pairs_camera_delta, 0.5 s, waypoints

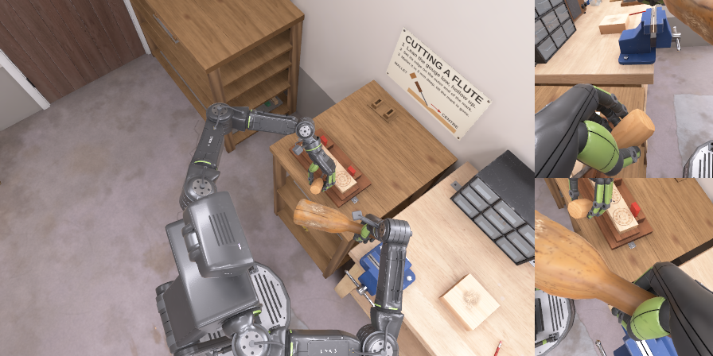R 287 191 1229, -34 63 70, 29 -64 71, 0, tips 13 47 120, 21 46 124, 3 44 121, -12 46 118, -27 53 108. L 184 25 1413, -16 75 64, -88 -40 25, 32, tips 16 -22 124, 22 -70 125, 5 -69 125, -12 -64 122, -27 -66 109. Base. Camera 2278, -2 -42 -91

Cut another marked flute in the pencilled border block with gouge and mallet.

R: position x=+16 y=-23 z=+32 rotation rx=+0.3 ry=+4.8 rz=+3.3 thumb thumb_x=+10 thumb_y=+32 thumb_z=-19 index index_x=-4 index_y=-33 index_z=-24 middle middle_x=+2 middle_y=-5 middle_z=-4 little little_x=+0 little_y=+0 little_z=+0 | L: position x=+0 y=-1 z=+3 rotation rx=+0.2 ry=+0.0 rz=+0.0 grip=-15 thumb thumb_x=+3 thumb_y=-37 thumb_z=-14 index index_x=-1 index_y=+22 index_z=-7 middle middle_x=+0 middle_y=+9 middle_z=-3 ring ring_x=+0 ring_y=+5 ring_z=-2 little little_x=+0 little_y=+0 little_z=+0 | base forward=+0 left=+0 turn_left=+0.0
